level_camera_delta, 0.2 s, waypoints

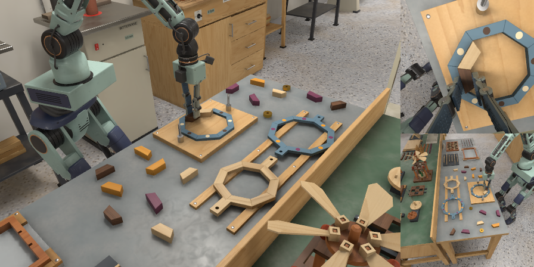R -60 608 1034, 1 100 -1, 74 -1 -68, 23. Base. Camera 662, -3 56 83, 100 5 0

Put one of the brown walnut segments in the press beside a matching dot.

R499500500500500500515
